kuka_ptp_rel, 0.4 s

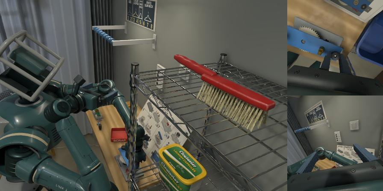R joints 75 31 -9 142 -106 88 41, 324 -84 500, 63 77 -7, 77 -63 0, 110. L joints 101 -8 -114 68 -69 71 95, 461 -97 76, -1 -1 -100, 43 -90 0, 24. Torso joints 401. Base. Camera 332 -787 850, 19 86 -47, 98 -19 5

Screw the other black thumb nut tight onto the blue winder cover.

L: PTP_REL {A1 -2.58, A2 1.06, A3 3.87, A4 0.11, A5 -4.40, A6 2.72, A7 -46.70}
L: GRIP(0.1)
